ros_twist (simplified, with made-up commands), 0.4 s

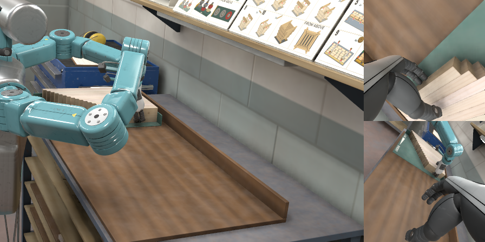R 422 -196 214, 0 -1 -100, 34 94 -1, 70, tips 15 4 124, 21 89 126, 4 89 125. L 618 253 64, 22 77 -60, -27 64 72, 62, tips 15 -8 125, 21 -85 125, 4 -85 125. Base. Camera -123 -1660 696, 42 85 -31, 90 -42 10

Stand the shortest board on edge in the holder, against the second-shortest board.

right_twist: {linear: {x: 0.000, y: 0.000, z: 0.000}, angular: {x: 0.00, y: 0.00, z: 0.00}}
right_gripper: {position: 0.070}
right_thumb: {thumb_x: 0.000, thumb_y: 0.000, thumb_z: 0.000}
right_index: {index_x: 0.000, index_y: 0.000, index_z: 0.000}
right_middle: {middle_x: 0.000, middle_y: 0.000, middle_z: 0.000}
left_twist: {linear: {x: -0.009, y: -0.014, z: 0.028}, angular: {x: -0.03, y: 0.01, z: -0.01}}
left_gripper: {position: 0.062}
left_thumb: {thumb_x: 0.000, thumb_y: 0.000, thumb_z: 0.000}
left_index: {index_x: 0.000, index_y: 0.000, index_z: 0.000}
left_middle: {middle_x: 0.003, middle_y: 0.000, middle_z: 0.000}
cmd_vel: {linear: {x: 0.000, y: 0.000}, angular: {z: 0.000}}
